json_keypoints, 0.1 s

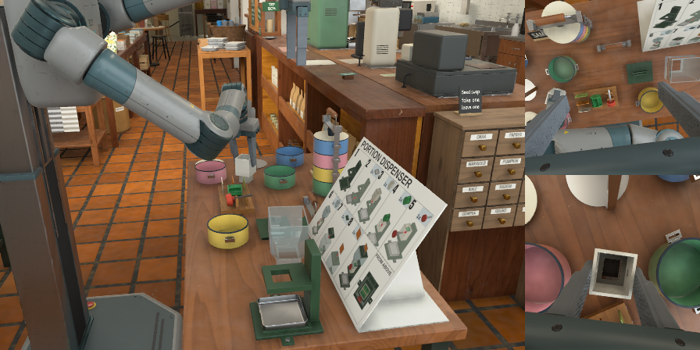R 538 161 75, 13 22 -97, 86 -50 0, 53. L 663 -102 458, 0 0 -100, 0 -100 0, 128. Base. Camera 418 -1348 624, 11 92 -37, 99 -12 -2
{"right": {"points": [522.2, 133.9, 190.7, 506.2, 179.3, 74.8, 569.7, 142.3, 74.9]}, "left": {"points": [663.1, -102.3, 578.3, 662.8, -176.2, 458.2, 662.6, -28.2, 458.4]}, "base": [0.0, 0.0, 0.000]}

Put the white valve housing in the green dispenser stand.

{"right": {"points": [522.3, 134.5, 202.3, 510.7, 177.4, 86.4, 565.5, 145.2, 86.4]}, "left": {"points": [662.9, -102.5, 578.4, 662.8, -176.2, 458.2, 662.6, -28.2, 458.6]}, "base": [0.0, -0.1, 0.000]}
